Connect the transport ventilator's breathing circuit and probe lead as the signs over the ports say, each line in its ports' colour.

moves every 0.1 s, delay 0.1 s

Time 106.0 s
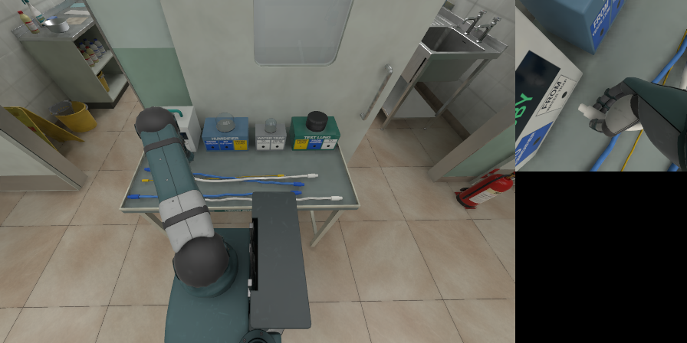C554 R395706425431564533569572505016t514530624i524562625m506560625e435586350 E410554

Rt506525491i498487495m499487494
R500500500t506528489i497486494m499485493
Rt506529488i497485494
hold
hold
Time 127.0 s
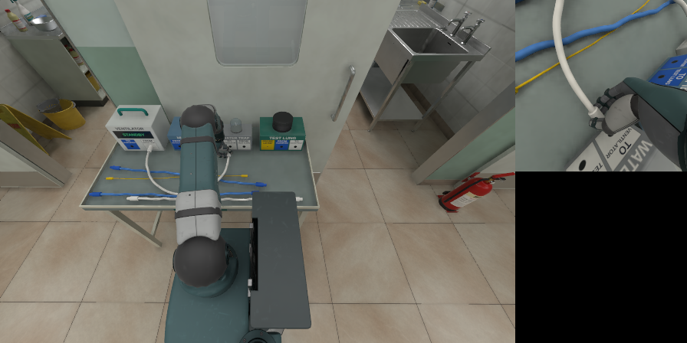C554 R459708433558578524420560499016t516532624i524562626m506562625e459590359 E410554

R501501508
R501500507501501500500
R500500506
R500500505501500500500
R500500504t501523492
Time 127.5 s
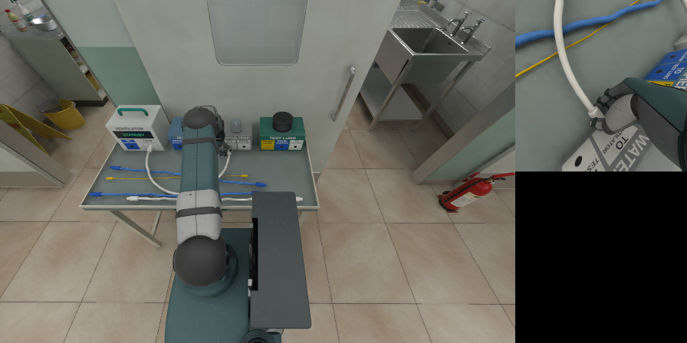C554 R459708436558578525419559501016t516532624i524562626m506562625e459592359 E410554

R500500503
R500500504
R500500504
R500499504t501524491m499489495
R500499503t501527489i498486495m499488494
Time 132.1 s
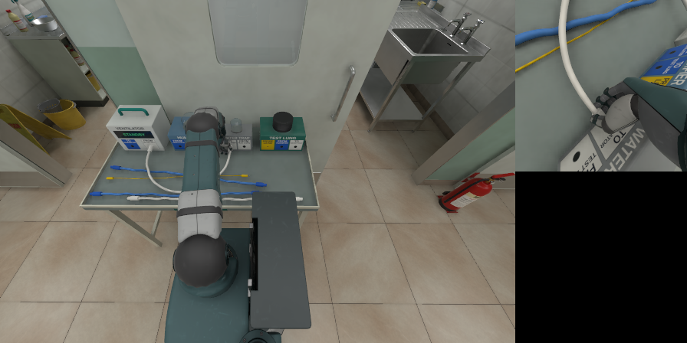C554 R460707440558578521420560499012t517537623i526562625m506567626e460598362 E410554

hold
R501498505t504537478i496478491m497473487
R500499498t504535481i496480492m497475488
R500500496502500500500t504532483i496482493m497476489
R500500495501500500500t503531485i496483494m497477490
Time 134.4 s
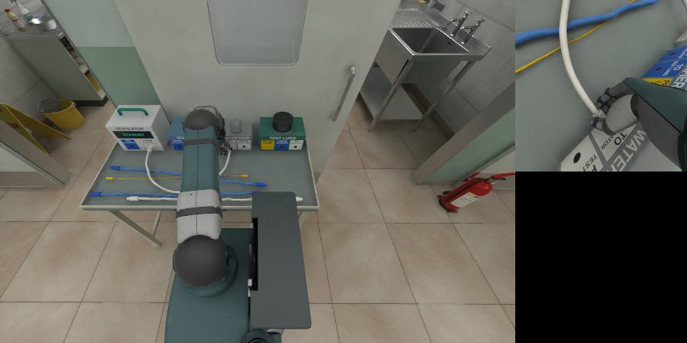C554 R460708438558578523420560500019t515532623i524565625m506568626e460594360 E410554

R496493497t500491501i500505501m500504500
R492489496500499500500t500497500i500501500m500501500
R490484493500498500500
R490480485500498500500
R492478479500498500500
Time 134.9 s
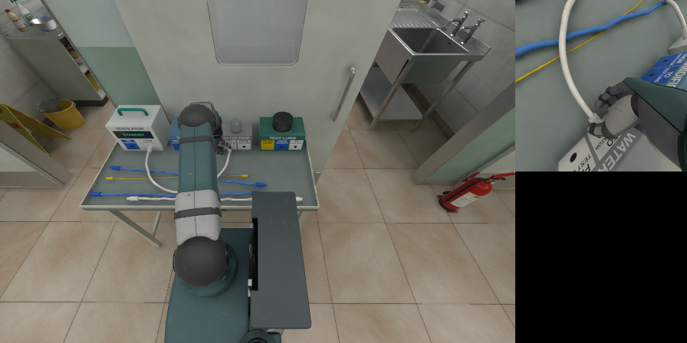C554 R457703436557578524420559499035t515522624i524571626m506572625e458589358 E410554

R495480477
R498484479499499500500
R500489484
R500492489
R500496494
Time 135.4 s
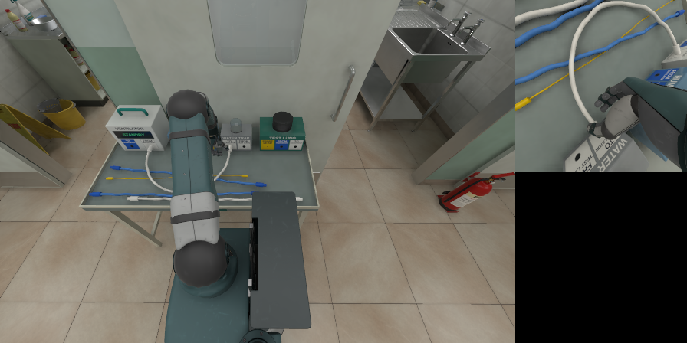C554 R454694425557578526420559497034t515522624i524571626m506572625e457575353 E410554

R500499498500500500500
R500500500
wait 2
Rt500497501i499505501m500496498
Rt500486502i497516502m499483487
Rt500475501i496527500m499474469
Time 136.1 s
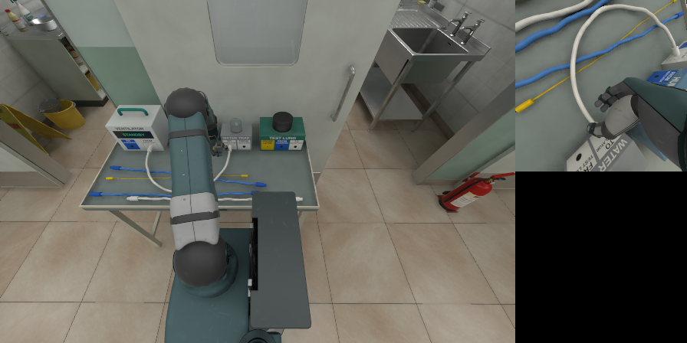C554 R454693424557578526420559497035t515521624i524572626m506571625e457574352 E410554

Rt500471498i495528497m500477460
Rt500478497i494519496m501490468
Rm501498480
hold
Rm500500495
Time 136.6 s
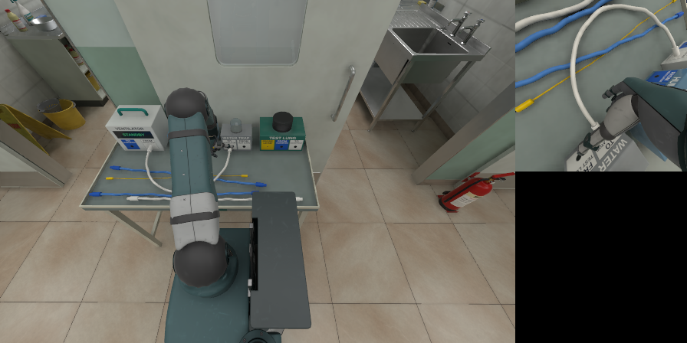C554 R454693424557578526420559497071t515489623i516605624m506544579e457574352 E410554

hold
hold
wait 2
R504501498501503501500t500513502i499486502
R508502497502507501500t500517501i499482499
R513502495503512503500t500515498i500484496
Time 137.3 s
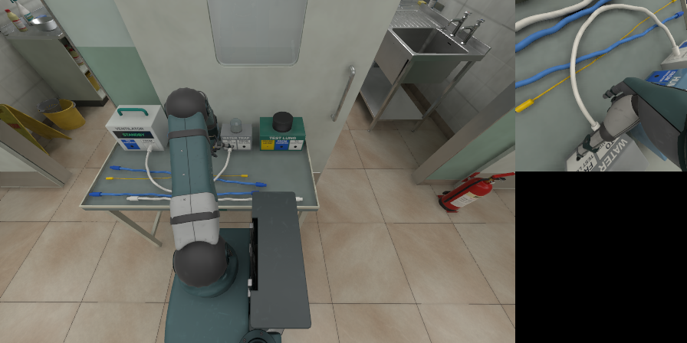C554 R455693424557578525419559498068t515490624i515603624m506544575e457573352 E410554

R517503493504517504500t500510493i500487486
R522504491506521505500t501511486i501489484
R525506489507524506500t501510485i501490488
R527506489507525506500t501511489i502490495
R528506489507526507500t501512494i501491499
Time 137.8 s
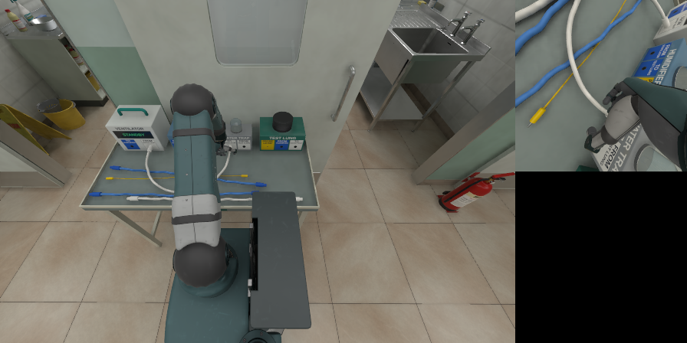C554 R463695420558580516419554525034t516512615i516578610m506544575e463570350 E410554

R529505489507526507500i501495500
R529505488507526508500t500503499i500496500
R528505488508526508500i500498500
R528506488508526508500t500499500
R529505488508525508500t500503500
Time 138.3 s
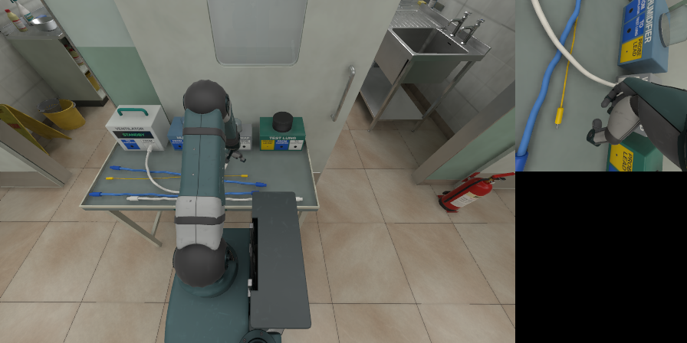C554 R478698413549587499437536569017t517523606i517568608m506544574e471567349 E410554

R530505488508525508500t501500500
R529505488509525509500t501503499i501496499m500500499
R529506488509525509500t500502500i500499500m501500500
R528505488509524509500t500504499i501497499m500500499
R527505488508522508500t500501500i500502500m500500501
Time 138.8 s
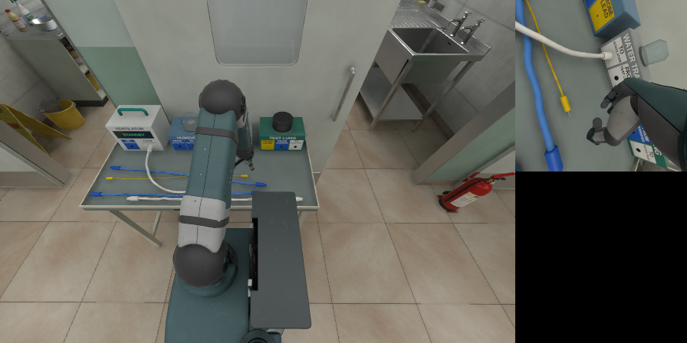C554 R492702407533594494471516595014t517526606i518565607m506544574e480566348 E410554

R524505489508519507500
R520504491506515506500t500499501
R514503494505511504500
R510502496503507503500
R505501497501504501500
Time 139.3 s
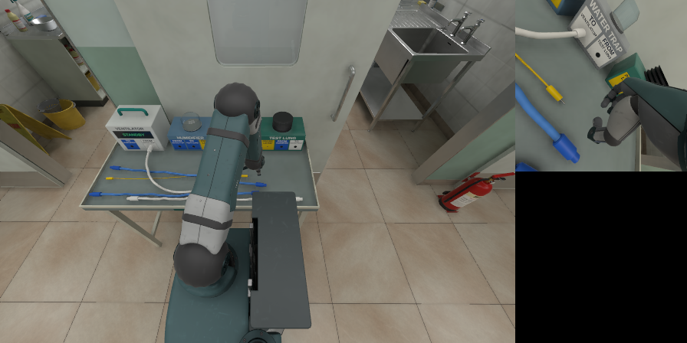C554 R502704402519598498501501600014t517527606i518567607m506544575e488568347 E410554

hold
R500500500500500500500
R500500500
B501500500
B510500500
B525500500
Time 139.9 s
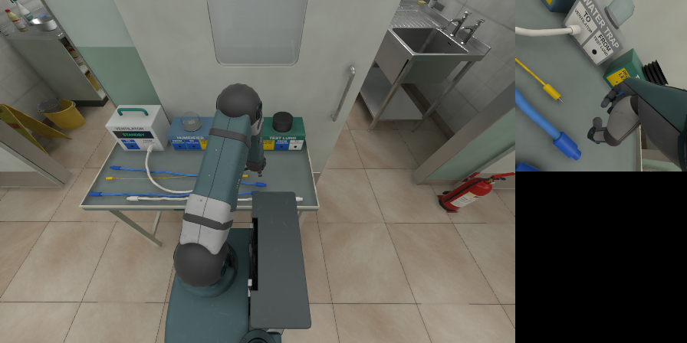C554 R503704402518598499504500600014t517527607i518567607m506544575e488568347 E410554

B539500500
B546500500
B544500500
B533500500
B515500500
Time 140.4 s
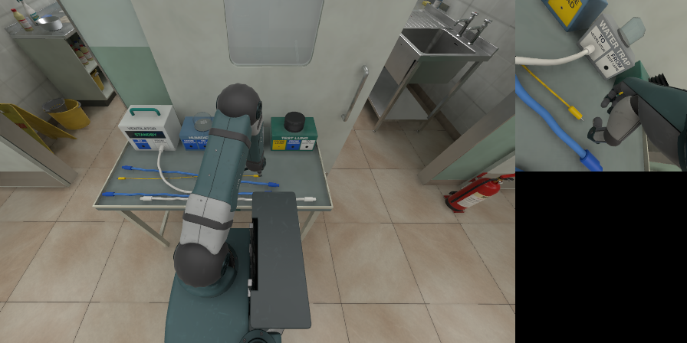C554 R503704402518598499504500600014t517527607i518567607m506544575e489568347 E410554

hold
hold
hold
hold
hold
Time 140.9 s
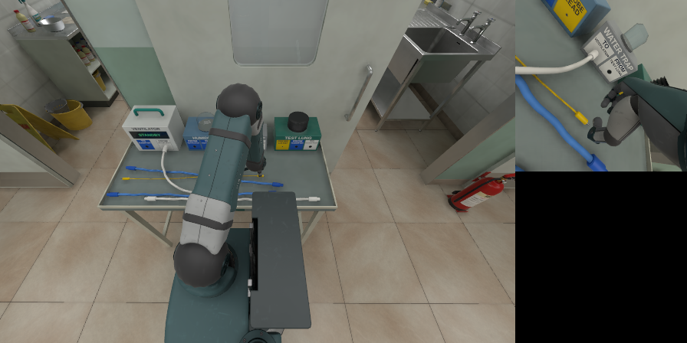C554 R503704402518598499504500600014t517527607i518567607m506544575e488568347 E410554

hold
hold
hold
hold
hold
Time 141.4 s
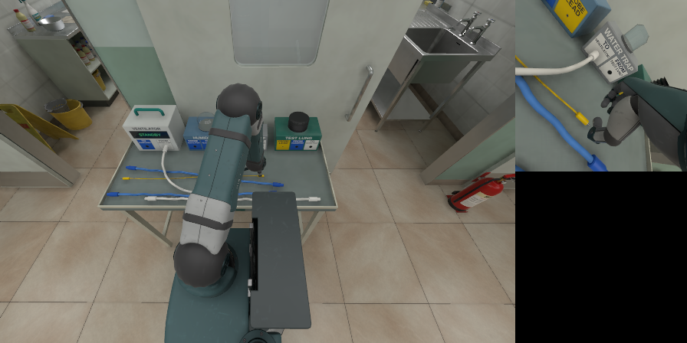C554 R503704402518598499504500600014t517527607i518567607m506544575e489568347 E410554

R499507501t500501500
R498515502500499500500t500503499i500498499m500500499
R498523502t500502500i500497501
R499527502500499499500t500503499i500497499
R499526501t501507498i501494498m500500497
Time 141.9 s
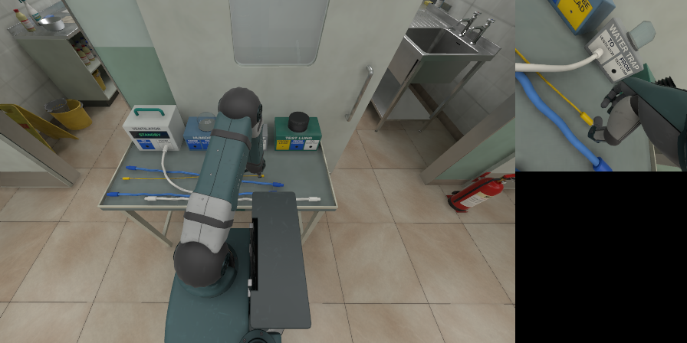C554 R503710402518598499504501600011t517529606i518566607m506544574e489573349 E410554

R499522501t500501499i500498499m500500501
R499516500t500503499i500496499m500500498
R500510500t500501502i500497502m500500502
R500505500
R500503499500500500500t500502501i500497501
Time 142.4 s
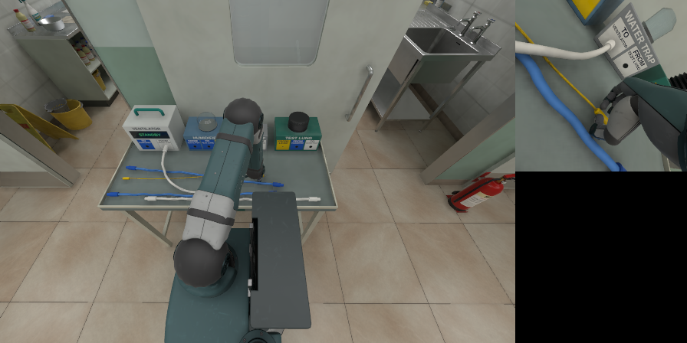C554 R502720403519598499503501600004t517533605i518561606m506543572e490582353 E410554

R500501499t500503500i500495500
R501501497t500502498i500497499m500500499
Rt501506496i501494497m500500497
Rt501509494i502492495
Rm500500497
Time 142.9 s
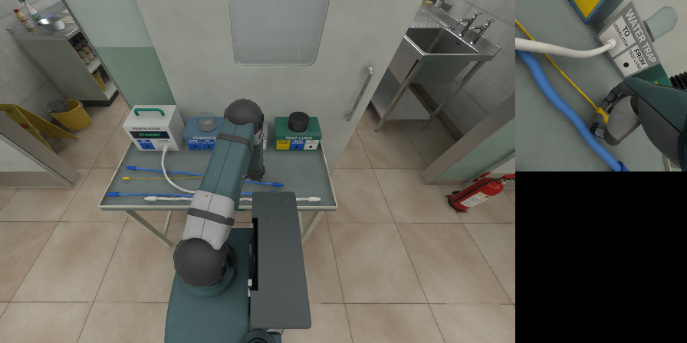C554 R503720402519598499503500600001t518534606i518558607m506543573e490582354 E410554

Rt501509496i502491496m500500497
Rm500500497
R500500500m500500497
R500497500i501491495m500500497
R500493500
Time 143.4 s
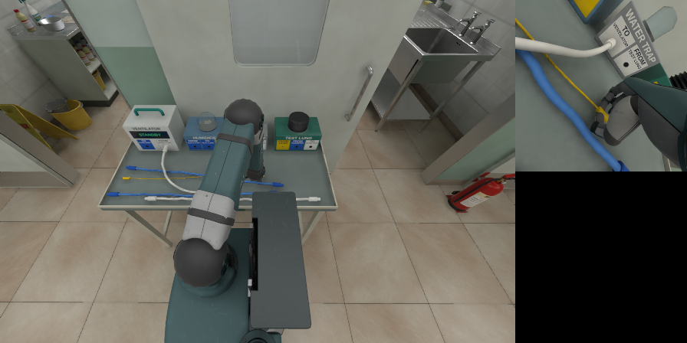C554 R503720402519598499503500600000t518536605i520558607m506543568e490582354 E410554

R500485500t501507497i500492496m500500497
R500478500t501504499i500495498m500500497
R500471500t500503499i500496498
R500465500m500501498
R500461503
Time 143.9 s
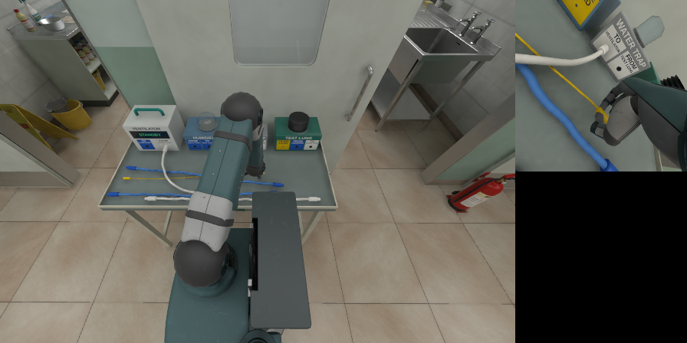C554 R503712402519598499503501600001t518535606i518558608m506544564e489574350 E410554

R500462506m500501499
R500470510
R500478514
R500488514500499500500
R500495512
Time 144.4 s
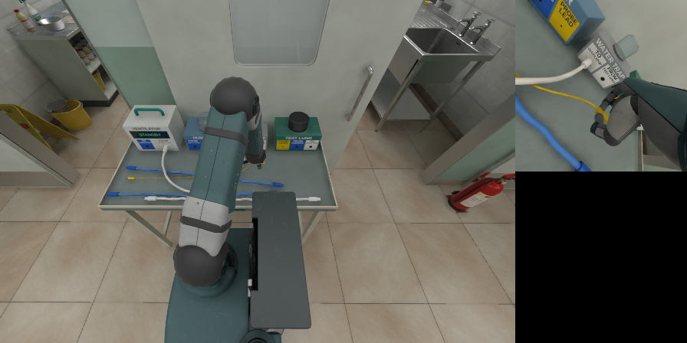C554 R503696405518598499503500600002t518535606i518558607m506545563e487562343 E410554

R500499507
hold
hold
hold
hold
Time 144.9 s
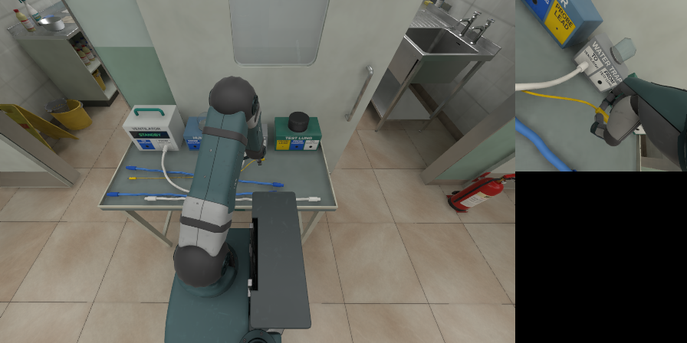C554 R503694409519598499502500600002t518535606i518558607m506545563e486562343 E410554

B497500500
B487500500
B472500500
B458500500
B447500500
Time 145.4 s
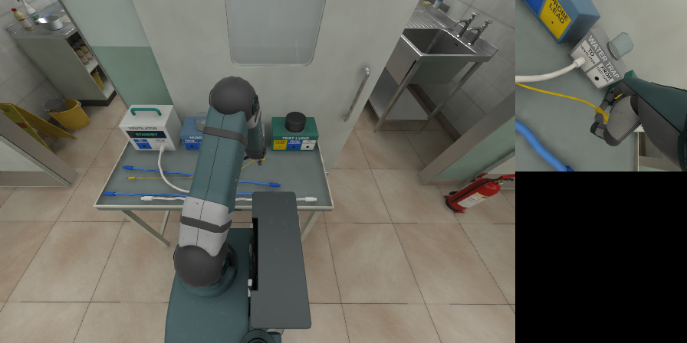C554 R503694409519598499502500600002t518535606i518558607m506545563e485562343 E410554

B439500500
B436500499
B437500499
B443500500
B451500500
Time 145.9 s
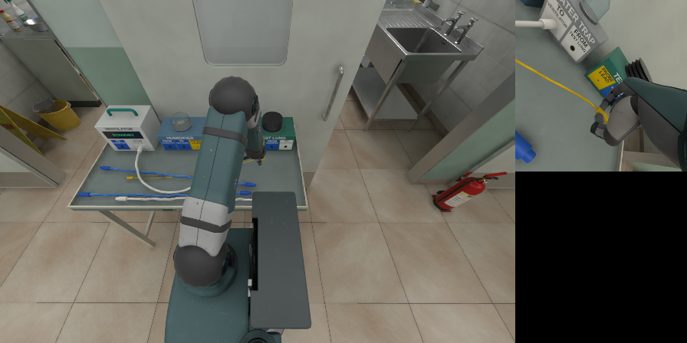C554 R502694409518598499502500600002t518535606i518558607m506545563e483562343 E410554

B463500500
B477500500
hold
hold
hold
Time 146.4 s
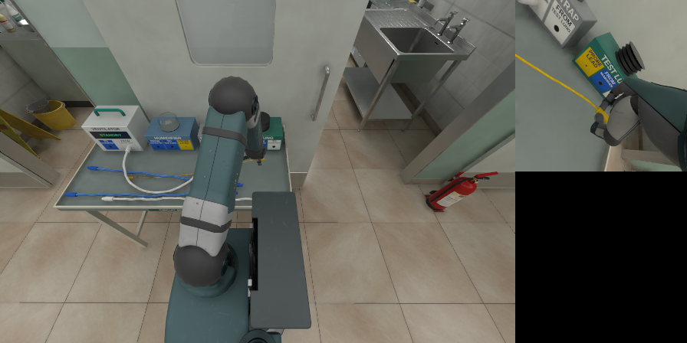C554 R502694409518598499502500600002t518535606i518558607m506545563e486562343 E410554

hold
hold
hold
hold
hold
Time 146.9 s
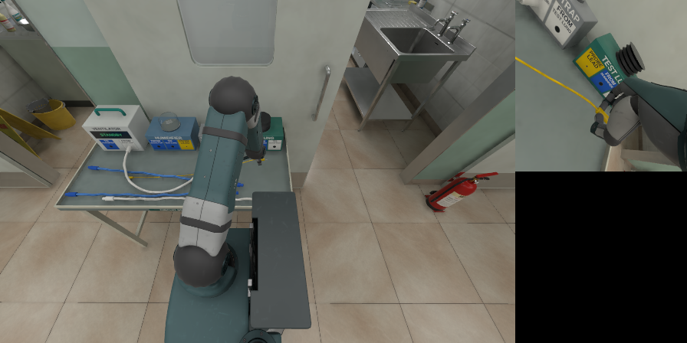C554 R503694409519598499502500600002t518535606i518558607m506545563e486562343 E410554

hold
hold
hold
R501498500499499499500
R503497499498497498500
R505494498497495497500
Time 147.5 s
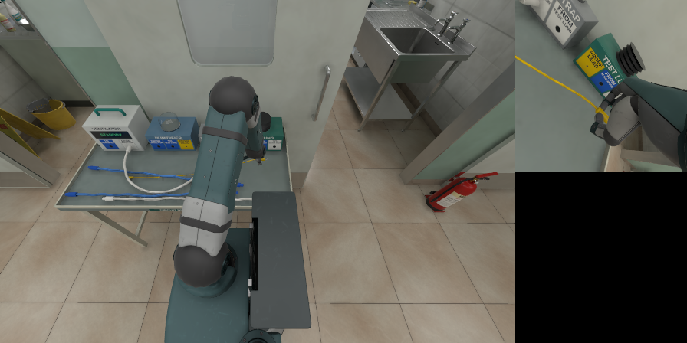C554 R503693409519598499501501600002t518535606i518558607m506545563e486562343 E410554

R506492498495493495500
R508489497493491494500
R510488496492489493500
R512486496491487492500
R513485495490486492500
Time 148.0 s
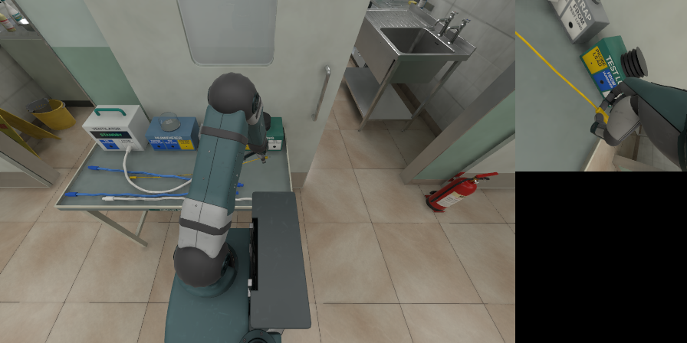C554 R507688407530595492486513598002t518535606i518558607m506545563e487559340 E410554

R512485496490485493500
R511486496490485493500
R510487497491484494500
R508488497491484494500
R506491498491484495500
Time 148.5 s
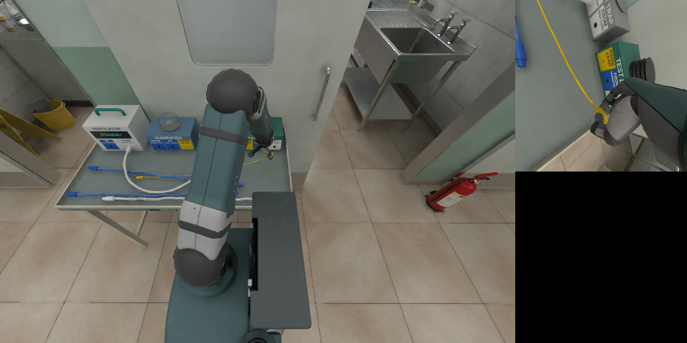C554 R513681405545588487463532587002t518535606i518558607m506545563e487555337 E410554

R503493500491484495500
R500496503492483496500
R496499504492483496500
R492503506493483497500
R487506509494482497500
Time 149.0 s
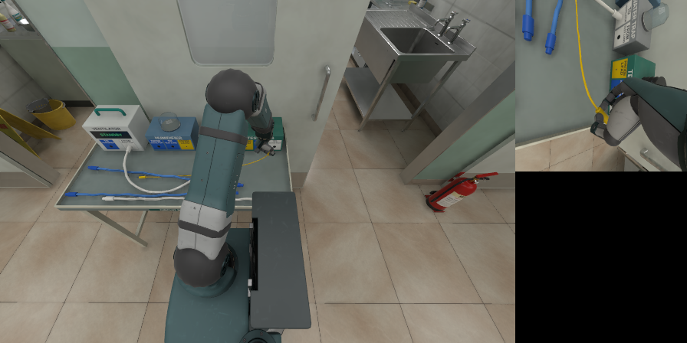C554 R514678406555583489443547567002t518535606i518558607m506545563e487555337 E410554

R481510513494482497500
R476515515494482498500
R473517516495482498500
R473517517495482498500t501505498i501495497
R472517517495482498500t501506497i501494496
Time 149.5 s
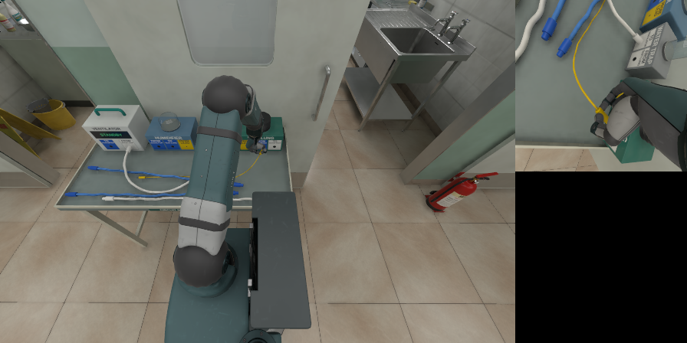C554 R503685413561579500427556540002t518535606i518558607m506545563e483562344 E410554

R472518517495481498500t501507497i501493496
R472520518496481498500t501508497i501492496
R472523520496482498500t502509496i502491495
R475529523496484499500t502510496
R479533524497486499500i502490494
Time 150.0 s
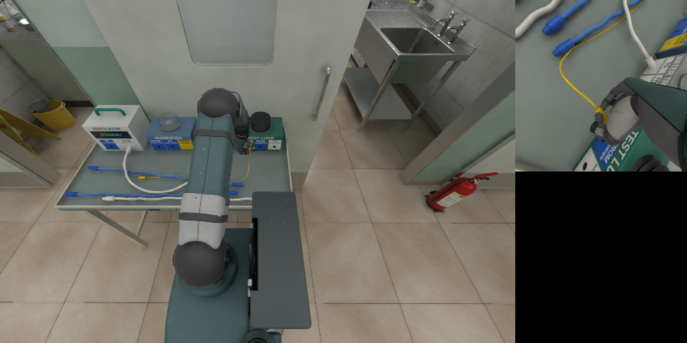C554 R489695424561578513421560510001t519535606i519557607m506545563e476574353 E410554

R486532521498491499500
R492527517499495500500
R497520512500498500500
R499514508
R499507504t500508496i502491495
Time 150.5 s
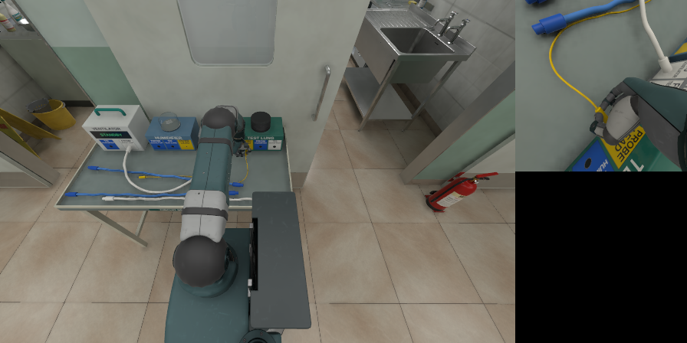C554 R484709433560578518421561498001t519535606i518557607m506545563e472593360 E410554

Rt499505498i501494497
Rt499504499i501495498
hold
hold
Rt501505498i501495497
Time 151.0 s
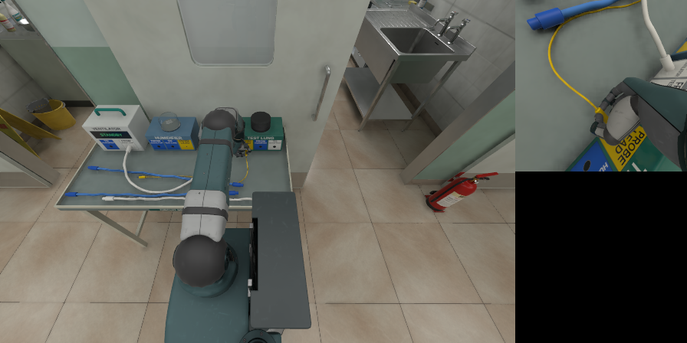C554 R484711434560578518421561499001t518535607i519558608m506545563e472595360 E410554

hold
hold
R501500502502500500500
R501501504504501500500
R500501506505502500500
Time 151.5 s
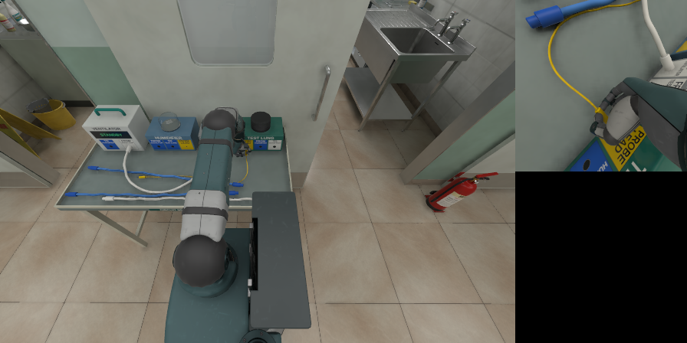C554 R484711434560578519421561499001t518535607i519557608m506545563e472595360 E410554

R500501507505502500500
R500501508
R500501507501501500500
R500500506
R500499505
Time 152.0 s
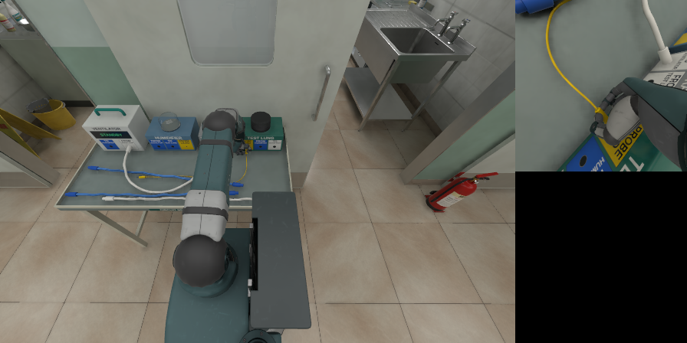C554 R485711438561577522421561505001t518535607i519557608m506545563e472596361 E410554

R500500503
R500500503
R500500503
R500500504t500505497
Rt499507497i501494497
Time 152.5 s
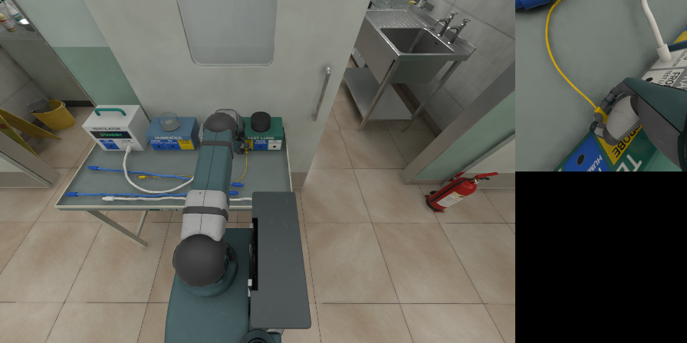C554 R485711440561577522421561505001t519535607i519557607m506545563e472598361 E410554

Rt499508496i501493496
R500498503501500500500t499509496i501492496
Rt499510495i502491495
Ri502490495
R500499502
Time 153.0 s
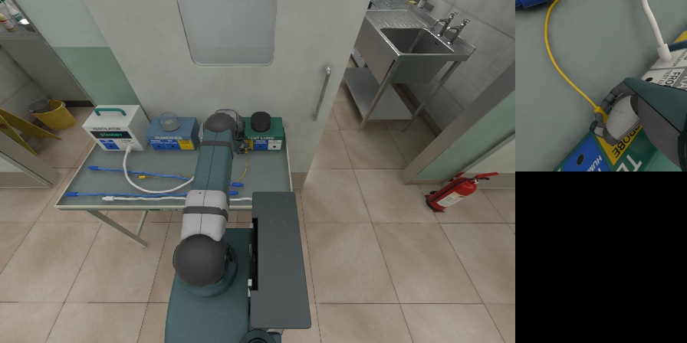C554 R485711440561576522421561506001t519535606i518557607m506545563e472598361 E410554

R500499499t499510495i502490494
R500499496
R500500495
Rt500506497i500493496
R500501499t500503498i500495497
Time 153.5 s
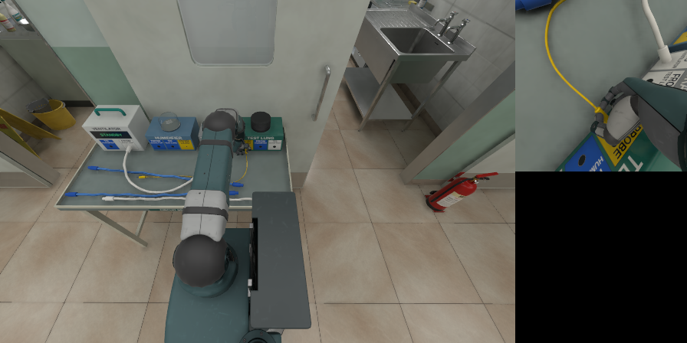C554 R484711439561576522421561506000t518536606i520557608m506545563e472597361 E410554

R500501502
R500501503t500504498
R500500503
R500499503
R500499504
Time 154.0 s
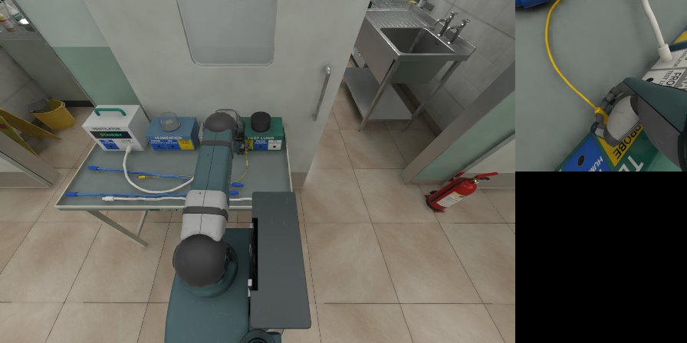C554 R485712440561576522421561506002t518534606i519557608m506545563e472598361 E410554

hold
hold
Rt501506498i501494497
Rt501507497
Rt501510496i501491495
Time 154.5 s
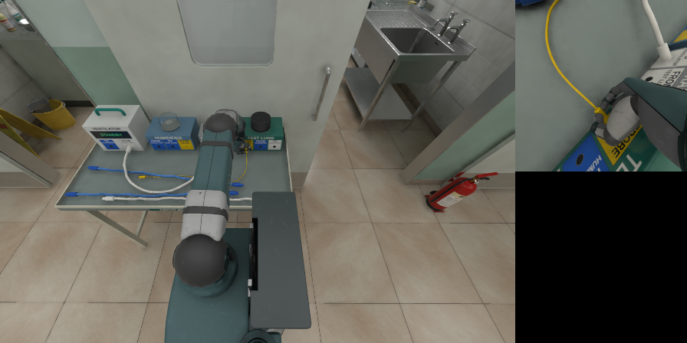C554 R484712440561576522421561506001t518535606i519557608m506545563e472599361 E410554

R500499503t501515492i502486491m500500501
R499498505t502518490i503483489
R499497507
R500498507i503483488
R500498507m500500499
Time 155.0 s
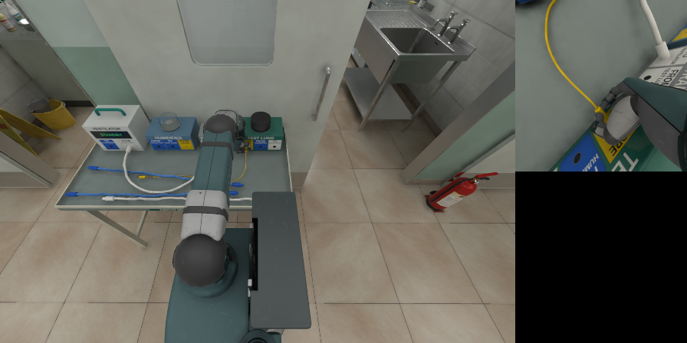C554 R484711442561576522421561505000t518536606i519558608m506545563e472600361 E410554

R500498508
hold
hold
hold
R501497508
R501496510
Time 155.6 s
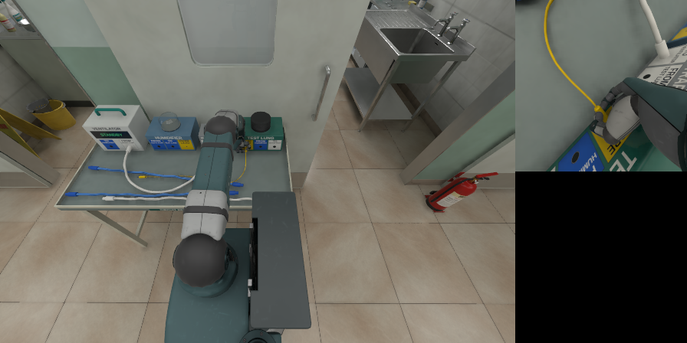C554 R484711443561576522421561505000t520536606i519558608m506545562e472601362 E410554

R502496509
hold
R501497506
hold
R500497506
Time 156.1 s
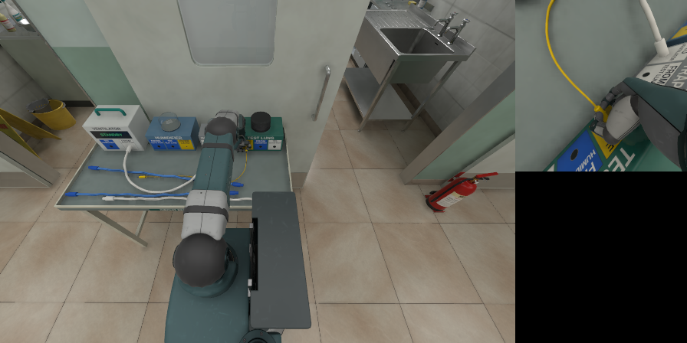C554 R485711444561576522421561505000t520537606i519558608m506545562e472603362 E410554

R499496506t499516492i503482487
R499497506
Rt500517490i503482488
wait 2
R500498502t500515491i503484489
R501499499t500513492i502485491
R501500498t500512493i502486491
R500500497t500511494i502487492
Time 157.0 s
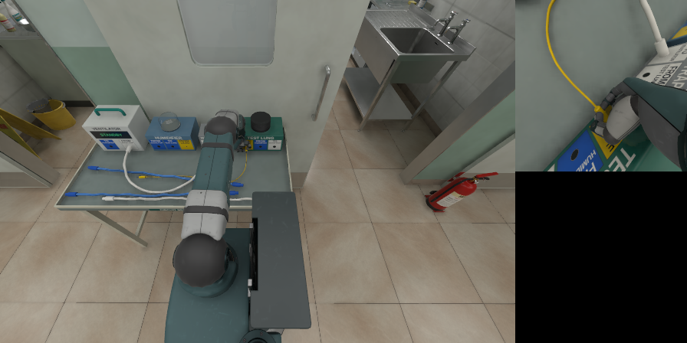C554 R485711443561576522421561505000t519537606i519558609m506545562e472601362 E410554

R500500497t500509495i500489493
Rt500510494
Rt501511494
Rt502509495i501490494
Rt502507497i502492496
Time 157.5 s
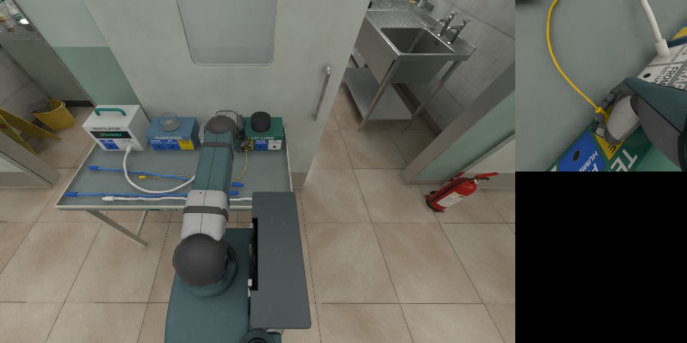C554 R485711443561576522421561506000t517536606i518558608m506545562e472601361 E410554

Rt501502499i501497499
Rt500499500i500501500
Rt500496501i499503500
R499499500t500495501i499505500
R498497499t500490501i499509499m500499505
R496494498500499500500t500494501i499507499m500499506
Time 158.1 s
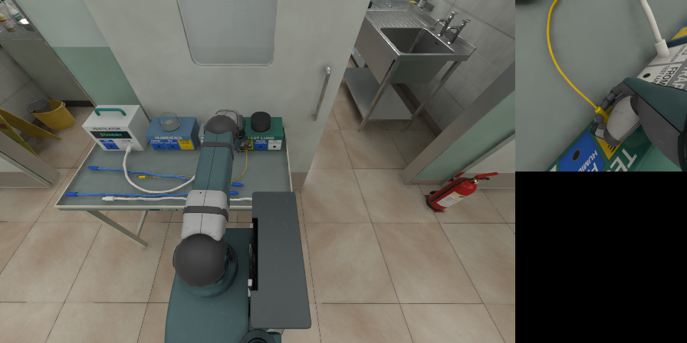C554 R485711443561576522421561506005t517533607i518561609m506545562e472600361 E410554

R492489495t500497499i500504499m500501507
R489485492500498500500t500500499m500500506
R489480486500498500500i500499500m500500505
R492478480m500499504
R495479477
